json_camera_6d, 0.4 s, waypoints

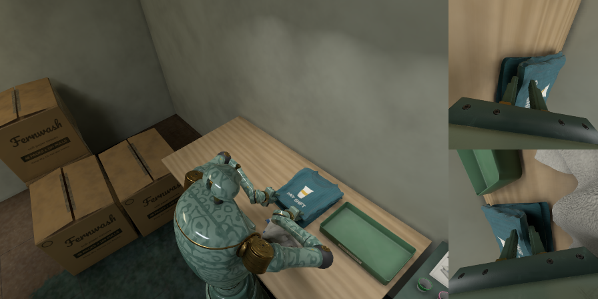R 429 373 1533, 70 12 70, -42 86 28, 23. L 318 287 1651, 70 12 70, 43 -86 -29, 24. Base. Camera 1428, -14 -73 -67
{"right": {"position": [0.429, 0.373, 1.533], "rotation": [0.573, 0.491, -0.656, -0.421, 0.863, 0.279], "gripper": 0.023}, "left": {"position": [0.318, 0.287, 1.651], "rotation": [-0.570, -0.501, 0.651, 0.429, -0.857, -0.285], "gripper": 0.024}, "base": [0.000, 0.000, 0.000]}

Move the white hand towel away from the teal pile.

{"right": {"position": [0.354, 0.360, 1.436], "rotation": [0.575, 0.491, -0.655, -0.579, 0.809, 0.098], "gripper": 0.023}, "left": {"position": [0.235, 0.264, 1.566], "rotation": [-0.569, -0.494, 0.658, 0.592, -0.801, -0.089], "gripper": 0.024}, "base": [0.000, 0.000, 0.000]}
